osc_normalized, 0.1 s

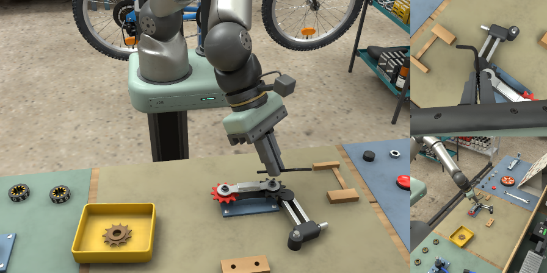R 619 167 942, 40 33 -86, 67 -74 3, 4. Base. Camera 1128 -21 1426, -78 10 -62, 13 99 -1

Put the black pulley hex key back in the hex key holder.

[-0.016, 0.108, -0.024, 0.092, 0.188, -0.130, 1.00, 0.000, 0.000, 0.000]
